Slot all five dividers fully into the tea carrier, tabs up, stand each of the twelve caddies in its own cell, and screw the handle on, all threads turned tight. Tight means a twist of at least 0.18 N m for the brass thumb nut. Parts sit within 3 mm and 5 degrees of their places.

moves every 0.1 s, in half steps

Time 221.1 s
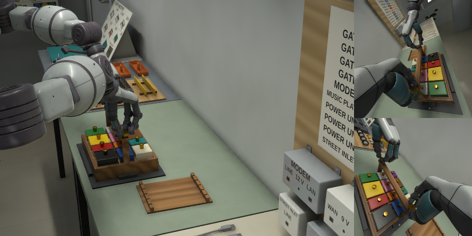C523 R452672626500600500569500573016t520540653i533577654m509577654e413604494 L430672688499600499434500575016t523460653i533424654m509423654e322614773

R500502500498572500500t502505499i500498500e531526533 L504500501500570502500t499493498
R502502500498580498500t502504499m500499500 L502500500500578502500i499502500
R502502502498590500500 L502502500500590502500
R502502502498598500500t501503499i500499499e544468600 L502502500500598502500e591526459
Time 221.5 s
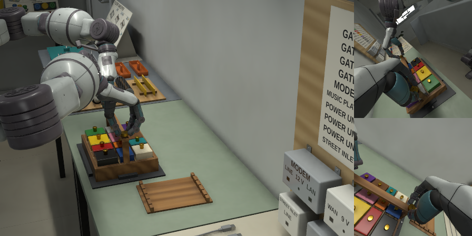C523 R452672626499600501598501522016t521540653i534577655m509577654e420606504 L430672689500600499487501599016t522460653i533424654m509423654e334621769

R502502502496604499500t501502499e543456620 L504502499502604502500
R502502502494608499500m501500500e538452627 L505500497502608502500e603506436
R502502502494608501500t501504499e527448629 L503502496504610503500e597488432
R502500502496608501500t502508499i499498500m500498500e512432625 L503500496504608503500t499494498m500502499
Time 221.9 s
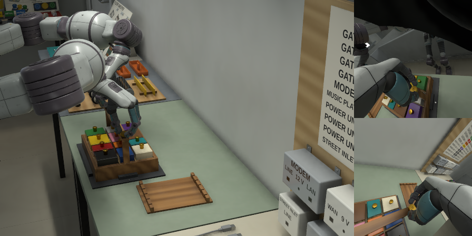C523 R452673627500600502584501446017t520539653i534576654m509577654e427596528 L430672689500600498562502579016t523460653i533424655m509423654e353622758

R500500500496600501500t503511498i499496500m499496499e502436609 L503500496506600503500e576484437
R500500500494588501500t503512497i499496499e494442592 L501502496506588501500e557458444
R502502500496568501500t502509498e496466566 L501500496506568501500m500503499e537436455
R500500498496546501500t502506498i499498499m500498499e495478544 L501498496506546501500t499491498i500504499m500504499e523442465
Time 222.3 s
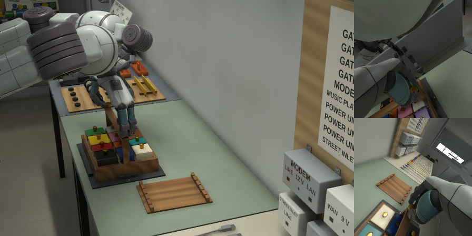C523 R452672627501600501534500406015t521541653i534576654m508577655e427585546 L431672689500600498597501526016t522460653i533424655m509423654e365614747

R500500498497524504500t502504499i500499500m501499499 L500500498504524503500e513462478
Rt502503499 L500500500t499490498i499505499
Ri500499500 L500500500504502501500t499491498i499504499
R500502500498500500500m500499500 Lt498494498i499503499m500503499
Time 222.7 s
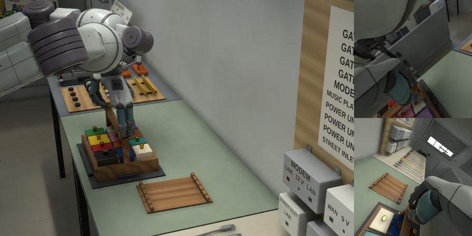C523 R452672627500600500524500403017t522540653i534577655m509577654e426583549 L431672688499600499599501515016t522460653i534424655m509423654e366609744

Lt499495498i499502499m500502499
Rt501504500 Lt499498499i500501500m500501500
R500500500500502500500t500502500i500499500 L500500500500502500500t500499500
Rt500499500i500501500m500500499 Lt500499500i501500500m500501500e501488496
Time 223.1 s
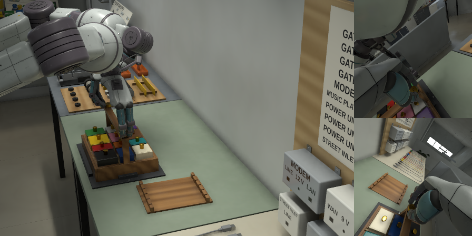C523 R452672627500600499523499403017t521540654i534577655m509577655e426583549 L431672688499600500599501514017t522461653i534423655m509423654e367609744

R500502498500502500500m500501500 L500500500500502500500t501500500i500499500m500499500e499476494
Rt500499500i500501500 Le499478494
R500500500t500499500i500501500m500502500e498494502 Lt500501500i499498500m500498500
Rt501498500i500502500m500503500 Lt500502500i500498500m500498500
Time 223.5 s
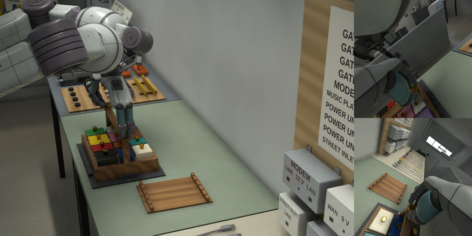C523 R452673626500600499522499402020t521538654i534578655m509578655e426583549 L431672688499600500599501514019t523462653i534422655m509422654e366606743

R500496502500490500500t501496500i500504500m500504500 L500498502500488500500t499505500i500496500m500495500
R500498500500474502500 L500498500500472500500t500504500
R500496498500450500500t500497500 L500496502500450500500t499503500i500497500m500498500e477496521
R498496498500428500500e487488452 L498496502500428500500
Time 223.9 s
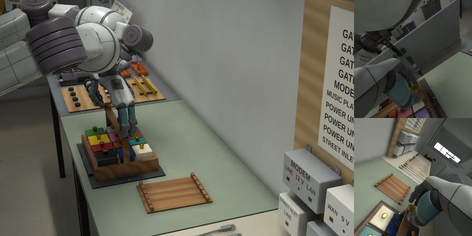C523 R453672626500600499541499409027t522534654i534582655m509582655e425582546 L431672688498600500594501534028t522466653i534418655m509417654e364605746

R498496500502412500500 L498496502500412500500e444514552
R498496500502404500500 L498496502498404498500
R498498500502400498500e490542389 L498498502498400498500e420504561
R498500498502398498500 L500496502498398500500e411488557
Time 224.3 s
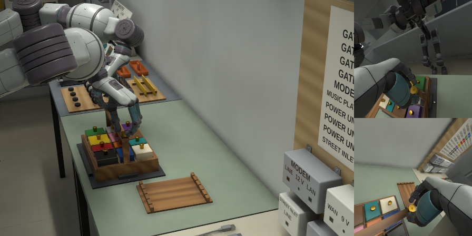C523 R452671627499600499590500457028t522534653i534582655m509582655e423584529 L430671689498600501550500587028t522466653i534418655m509418654e351607757

R499502496502398500500e482574374 L500498500496400499500e407484555
R498498498504400501500 L498498500496402497500
R501500496504406501500 L498498500498406498500e409476539
R500498498504412499500 L496498499499412496500
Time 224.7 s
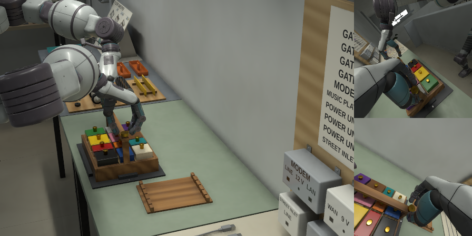C523 R452672626500600498596501529028t522534653i534582655m509582655e418597505 L430671688497600501479499598028t522466653i534418655m509418654e333602766

R500500498504418501500 L496498499499418496500
R503502496504422501500e474534444 L498500500497424495500
R504500499504430503500 L500498498498430498500
R504498499504438503500 L498498498498438498500e471426479
